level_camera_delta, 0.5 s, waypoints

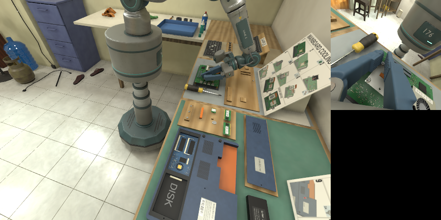R 229 489 750, -89 45 0, -7 -14 99, 7. Base. Camera 1360, 1 72 70, 100 -2 0

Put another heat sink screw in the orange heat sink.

R498502498501501501498 B500500500
